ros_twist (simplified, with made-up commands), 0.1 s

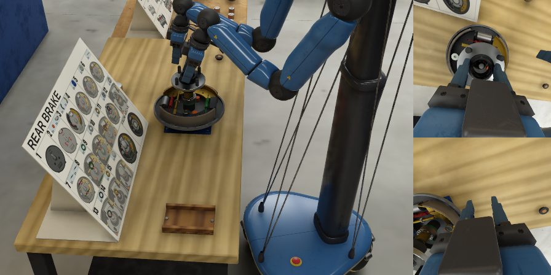R 478 -360 995, 13 -5 -99, -34 -94 0, 42. L 473 -125 1065, 32 -12 -94, -21 -98 6, 56. Base. Camera 677 1421 2038, -13 -77 -63, -98 18 -1

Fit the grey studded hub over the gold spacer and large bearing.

right_twist: {linear: {x: 0.000, y: 0.000, z: 0.000}, angular: {x: 0.00, y: 0.00, z: 0.00}}
right_gripper: {position: 0.042}
left_twist: {linear: {x: 0.003, y: 0.016, z: -0.093}, angular: {x: -0.19, y: -0.01, z: 0.04}}
left_gripper: {position: 0.046}
cmd_vel: {linear: {x: 0.000, y: 0.000}, angular: {z: 0.00}}
